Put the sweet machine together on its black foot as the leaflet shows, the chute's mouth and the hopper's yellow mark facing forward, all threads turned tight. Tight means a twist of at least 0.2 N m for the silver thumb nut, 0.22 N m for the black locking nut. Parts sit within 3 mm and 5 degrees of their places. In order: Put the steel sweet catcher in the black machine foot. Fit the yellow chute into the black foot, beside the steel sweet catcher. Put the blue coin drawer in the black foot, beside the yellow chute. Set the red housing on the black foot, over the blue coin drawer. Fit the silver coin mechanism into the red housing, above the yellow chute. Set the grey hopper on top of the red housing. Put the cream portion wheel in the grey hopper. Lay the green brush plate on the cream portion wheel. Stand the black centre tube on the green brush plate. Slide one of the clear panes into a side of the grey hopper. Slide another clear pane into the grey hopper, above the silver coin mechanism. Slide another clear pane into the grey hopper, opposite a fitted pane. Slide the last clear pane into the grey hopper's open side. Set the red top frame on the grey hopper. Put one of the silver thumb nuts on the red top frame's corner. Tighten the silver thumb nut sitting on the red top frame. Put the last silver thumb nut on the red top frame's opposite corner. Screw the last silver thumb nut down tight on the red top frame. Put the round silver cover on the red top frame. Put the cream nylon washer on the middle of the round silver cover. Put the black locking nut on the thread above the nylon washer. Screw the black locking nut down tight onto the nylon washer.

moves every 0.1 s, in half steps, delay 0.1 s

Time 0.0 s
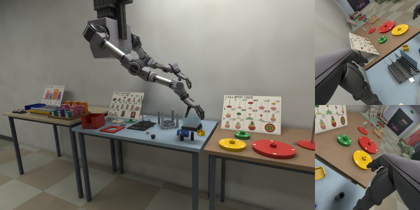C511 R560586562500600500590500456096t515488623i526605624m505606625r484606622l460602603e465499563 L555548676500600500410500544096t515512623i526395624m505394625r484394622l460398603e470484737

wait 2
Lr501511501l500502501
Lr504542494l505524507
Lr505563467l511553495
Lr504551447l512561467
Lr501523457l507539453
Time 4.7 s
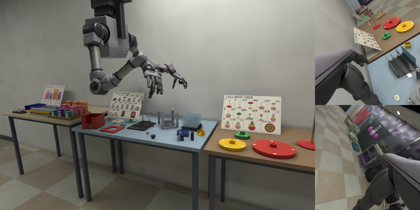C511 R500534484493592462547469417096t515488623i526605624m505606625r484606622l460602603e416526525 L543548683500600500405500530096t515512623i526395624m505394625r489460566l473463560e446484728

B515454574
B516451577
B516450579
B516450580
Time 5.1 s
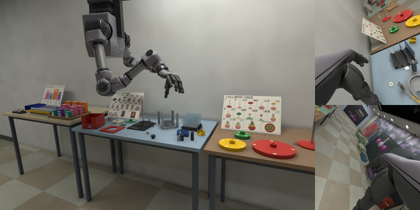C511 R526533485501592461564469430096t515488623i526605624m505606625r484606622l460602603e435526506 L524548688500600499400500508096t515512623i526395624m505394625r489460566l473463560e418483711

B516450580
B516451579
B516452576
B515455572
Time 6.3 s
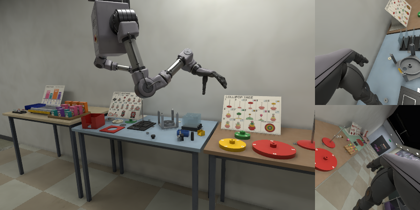C511 R578533508520592467590470470096t515488623i526605624m505606625r484606622l460602603e485526483 L478548685500600500409500459096t515512623i526395624m505394625r489460566l473463560e377484658

hold
hold
hold
hold
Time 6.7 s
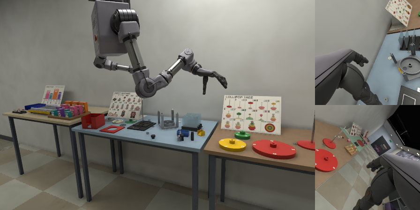C511 R578534508520592467590470470096t515488623i526605624m505606625r484606622l460602603e485526483 L478548685500600500409500459096t515512623i526395624m505394625r489460566l473463560e377484659

L480522501500506500500t500497501i500503501m500503500
L457548502500514500500t500494501i499506501m500507500
L432572493500520502500t500491501i499509501m500510500
L420582481500524500500t500490501i499510500m500511500
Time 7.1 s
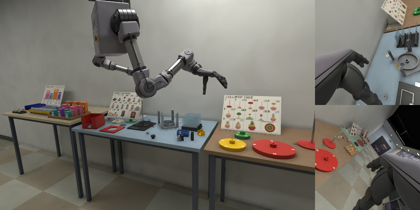C511 R578534508520592467590470470096t515488623i526605624m505606625r484606622l460602603e485526483 L468559684499600500405499469087t515505624i525403626m505402625r489460566l473463560e373479658

L412588476500526500500t500495500i500505500m500505500
L408592476500526502500t500496500i500504500m500505500
L410592476500526502500t500496500i500503500m500504500
L412592476498526502500t500496500i500502500m500503500
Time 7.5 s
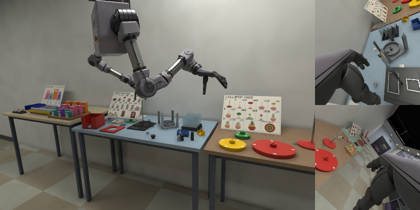C511 R578533508520592467590470470096t515488623i526605624m505606625r484606622l460602603e485526483 L451576680499600500401499486076t515499624i525408626m505408625r489460566l473463560e366481652

L412590478500526502500t500486500i500507500m500507499r500500497l500500498
L410590478500526502500t499500500i500499500m500501500r500500499l500499500
L410590476500526502500t500502500i500499500m500499500r500500501
L410592476500526502500i500498500r500500502l500500501
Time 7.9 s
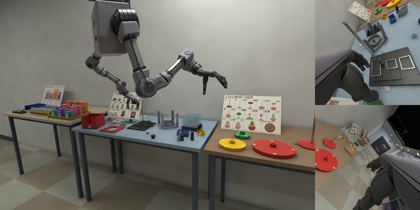C511 R578533508520592467590470470096t515488623i526605624m505606625r484606622l460602603e485526483 L429598674498600500400498507071t515496625i524409626m505410625r489460566l473462559e364486646

L414586476500526502500r500500501
L424578480500524502500
L438564484500520500500
L455546486498514500500
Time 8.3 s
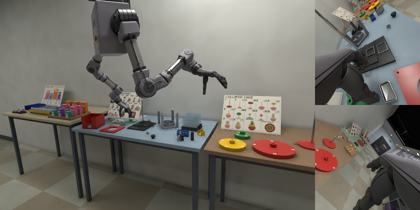C511 R578533508520592467590469470096t515488623i526605624m505606625r484606622l460602603e485526483 L415613670499600501402499522072t515497625i524410626m505410625r489460566l473462560e368496640

L475524493500508502500
hold
hold
hold
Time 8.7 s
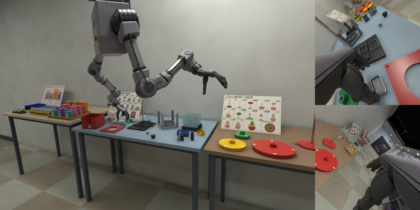C511 R578534508520592467590470470096t515488623i526605624m505606625r484606622l460602603e485526483 L413615670498600501403498524072t515497625i524410626m505410625r489460566l473462560e370499639

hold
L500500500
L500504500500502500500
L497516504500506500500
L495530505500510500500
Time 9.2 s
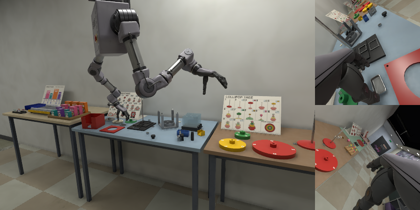C511 R578534508520592467590469470096t515488623i526605624m505606625r484606622l460602603e485526483 L412617670498600501404498527072t515497625i524410626m505410625r489460566l473462560e371500639

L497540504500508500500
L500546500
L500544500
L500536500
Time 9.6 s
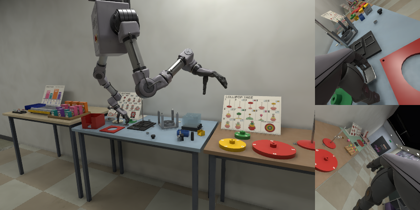C511 R578533508520592467590469470096t515488623i526605624m505606625r484606622l460602603e485526483 L412625670499600500404499529072t515497625i524410625m505410625r489460566l473462560e383509638

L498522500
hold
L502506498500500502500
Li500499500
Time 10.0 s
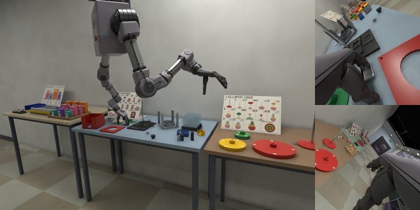C511 R578534508520592467590470470096t515488623i526605624m505606625r484606622l460602603e485526483 L412627670499600500404499530071t515497625i524410626m505410625r489460566l473462560e387511638

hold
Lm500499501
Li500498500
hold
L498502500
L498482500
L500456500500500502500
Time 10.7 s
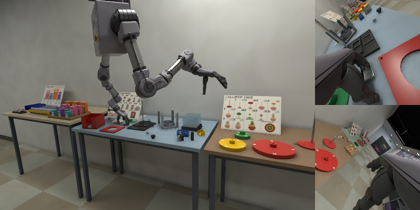C511 R578533508520592467590469470096t515488623i526605624m505606625r484606622l460602603e485526483 L413626670499600500404499530072t515497625i525409626m505409625r489460566l473462560e385509638

L506440501i500501500
L519442496502502500500
L534460490502504500500
L538482487500504500500
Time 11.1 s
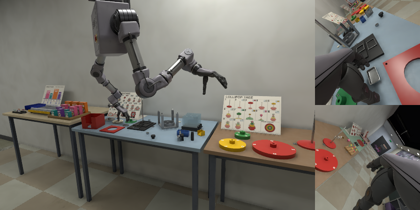C511 R578534508520592467590470470096t515488623i526605624m505606625r484606622l460602603e485526483 L415616670498600501405498531072t515497625i524410626m505409626r489460566l473462560e372500639

L527496494500502500500
hold
hold
L500500500
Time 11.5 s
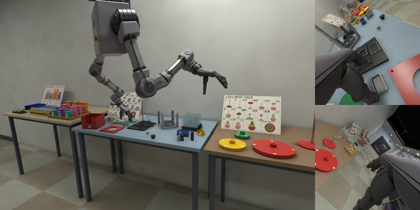C511 R578533508520592467590470470096t515488623i526605624m505606625r484606622l460602603e485526483 L419614669498600501405497532072t515497625i524410626m505409626r489460566l473462560e372501639

hold
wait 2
L500518498500504500500
L500538498500508500500
L502548498
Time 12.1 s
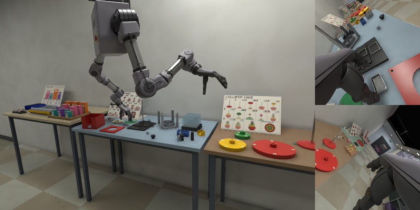C511 R578534508520592467590470470096t515488623i526605624m505606625r484606622l460602603e485526483 L419618668498600501406498535072t515497625i524410626m505409626r489460566l473462560e376504637

L500546500
L498542500
L500534500
L500522500
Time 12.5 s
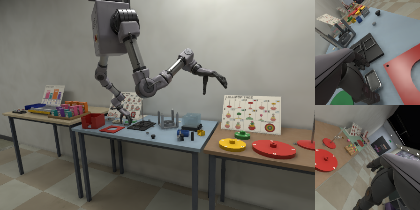C511 R578533508520592467590469470096t515488623i526605624m505606625r484606622l460602603e485526483 L419627668498600501406498535072t515497625i524410626m505409626r489460566l473462560e386511636

L500508500
hold
hold
Lm500501500
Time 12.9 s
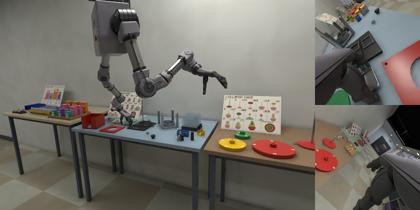C511 R578534508520592467590470470096t515488623i526605624m505606625r484606622l460602603e485526483 L420628668498600501406498535072t515497625i524410626m505409625r489460566l473462560e388512636

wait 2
Lt500498500i500503500m500503500
Lt500496500i500504500m500505500
Li500504500
Lt500496500i500504500m500505500
Lt500496500i500504500m500505500
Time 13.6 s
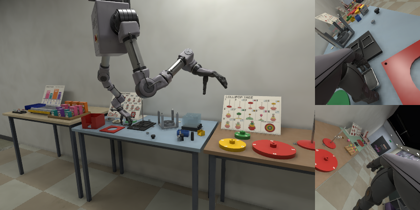C511 R578533508520592467590470470096t515488623i526605624m505606625r484606622l460602603e485526483 L419628668498600501406498535064t515493625i524414626m505414625r489460566l473462560e388512636

Li500504500m500505500
Lt500496500i500504500m500505500
Lt500496500i500505500m500505500
Lt500496500m500505500
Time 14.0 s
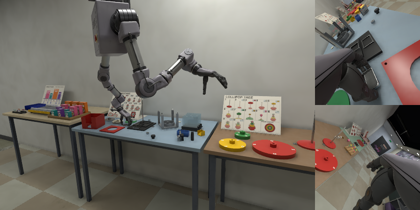C511 R578533508520592467590470470096t515488623i526605624m505606625r484606622l460602603e485526483 L420628668498600501406498535054t515489625i524419626m505420625r489460566l473462560e388512636

Lt500496500i500505500m500505500
Lt500501500i500505500m500499500
Li500505500m500499500
Lt500492499i500503499m500504499r500500499l500500499
Lt501481498i500506499m500509498r500500497l500500497
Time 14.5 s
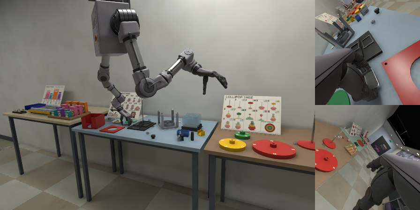C511 R578533508520592467590470470096t515488623i526605624m505606625r484606622l460602603e485526483 L420628668498600501406498535053t515490625i523423626m505421625r489460566l473462560e388512636

Lt502474495i499510498m500512497
Lt502476496r500500497
L504488497500502500500t502476496i499513498m500513497r500500497l500500498
L513466490l500500498
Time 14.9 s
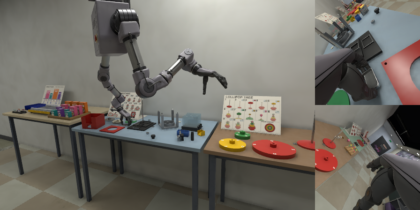C511 R578534508520592467590470470096t515488623i526605624m505606625r484606622l460602603e485526483 L420628668498600501406498535048t515486624i523422625m505422625r489460563l473462557e386512636

L527448477500502500500r500500497l500500498
L550436458500504500500i499512498r500500497l500500498
L570448441500506500500
L584470429500506498500r500499497l500499498
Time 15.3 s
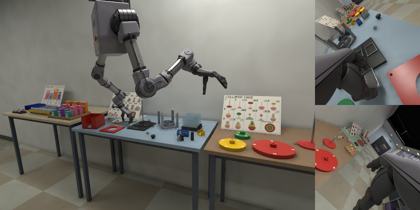C511 R578534508520592467590470470096t515488623i526605624m505606625r484606622l460602603e485526483 L427617662497600501408497538048t515486624i523423625m505423625r489460559l473462554e373506632

L584500429500506498500
L579520436500506500500
L565528448500506500500r500499499l500499499
L548526460
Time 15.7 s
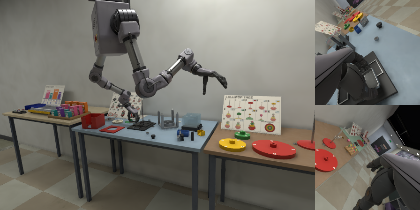C511 R578533508520592467590469470096t515488623i526605624m505606625r484606622l460602603e485526483 L444618648497600501409497542048t515486624i523423625m505423625r488459557l473462552e379515620

L529520476500502500500
L514510488r500499500l500499499
hold
hold
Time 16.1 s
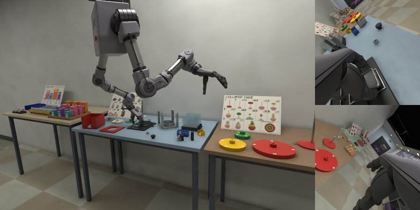C511 R578533508520592467590469470096t515488623i526605624m505606625r484606622l460602603e485526483 L449621643497600501410497543048t515486624i523423625m505423625r488458556l472460551e383518617

L500500500
hold
hold
hold
L500502498503502492500
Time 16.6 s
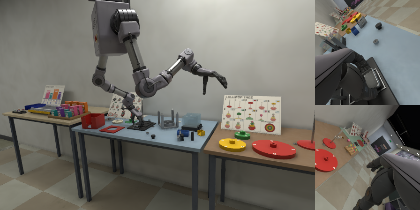C511 R578534508520592467590470470096t515488623i526605624m505606625r484606622l460602603e485526483 L449621643498600502410498544048t515486624i523423625m505423625r488457556l472460551e383518617

L499506496513504481500
L497510496515502480500
L498510498510500485500
L500508500505500493500
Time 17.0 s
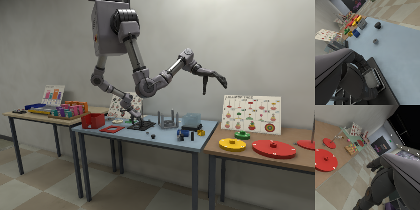C511 R578533508520592467590470470096t515488623i526605624m505606625r484606622l460602603e485526483 L450623643510599510411505545048t515486624i523423625m505423625r488457556l472460551e381518616

L498504500
L496504497
L496502499
L496500499
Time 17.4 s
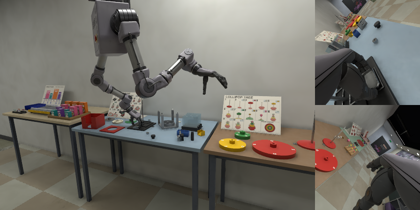C511 R578533508520592467590470470096t515488623i526605624m505606625r484606622l460602603e485526483 L449623643511599510411505545048t515486624i523423625m505423625r488457556l472460551e381518616

L494500497
hold
hold
L498502500t501482497i499509499m500509498
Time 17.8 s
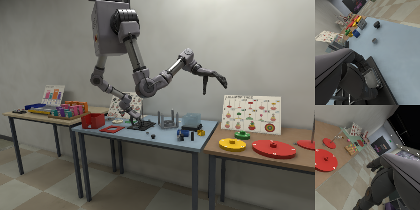C511 R578533508520592467590470470096t515488623i526605624m505606625r484606622l460602603e485526483 L448623642511599510411505545048t515486624i523423625m505423625r488457556l472460551e380517615

Lt500494500i500503500m500503500
Lt500501500i500499500m500499500
hold
Lt500501500i500499500
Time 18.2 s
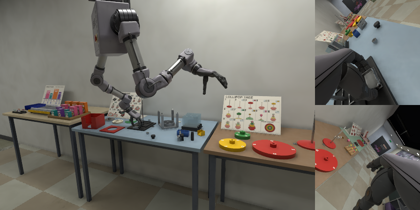C511 R578534508520592467590470470096t515488623i526605624m505606625r484606622l460602603e485526483 L448624643511599510411505545052t515488624i523421625m505421625r488457556l472460551e381517616

Lm500499500
Lt500503500i500497500m500497500
Lt500504500i501494500m500494500r500501503l500501502
Lt500503500r500502506l501502505
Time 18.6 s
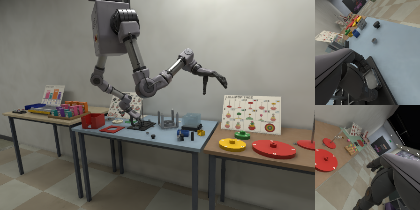C511 R578534508520592467590470470096t515488623i526605624m505606625r484606622l460602603e485526483 L448624642510599510411505545059t515491625i524416626m505417625r488458558l472461552e381517616

Lt500501500i500497500m500497500r500503507l501502506
L502496500r500501505l500501505
L502486500r500500504l500500504
L500476500
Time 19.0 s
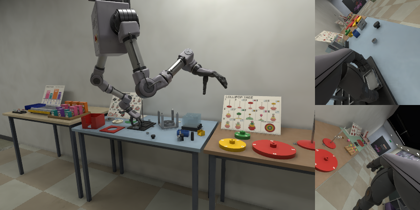C511 R578533508520592467590470470096t515488623i526605624m505606625r484606622l460602603e485526483 L448622642511599510411505545061t515492625i524415626m505415625r489460565l473462559e380517616

L500482500r500500502
L500492500
hold
hold
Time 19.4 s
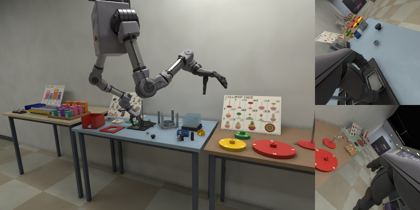C511 R578534508520592467590470470096t515488623i526605624m505606625r484606622l460602603e485526483 L448620642510599510411505545061t515492625i524415626m505415625r489460566l473462559e378516616

hold
L516494498498478502500t500499500m500501500
L533486494496456501500t500494500i500503500m500503500r500500499l500500499
L544480490494442501500t500499500i500501500m500501500r500501500l500501500
L545476492494436501500t500496500i500502500m500502500
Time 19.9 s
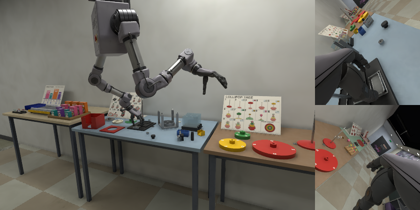C511 R578533508520592467590470470096t515488623i526605624m505606625r484606622l460602603e485526483 L453618642507599509403505525057t515489625i524416626m505417625r489460565l473462559e378518608

L549474492494434499500t500501500m500499500r500500501l500500501
L551474493494434499500t500501500m500500499
L551474495494434499500m500499500
L549474494494434499500
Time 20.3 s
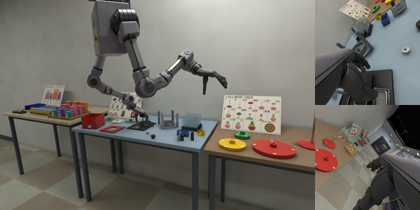C511 R578533508520592467590469470096t515488623i526605624m505606625r484606622l460602603e485526483 L462613640503600506403504478057t515489625i524417626m505417625r489460566l473462560e384522593

L549476494494432497500
L547476498494434497500
L544476504496434497500m500501500
L541474510497434496500
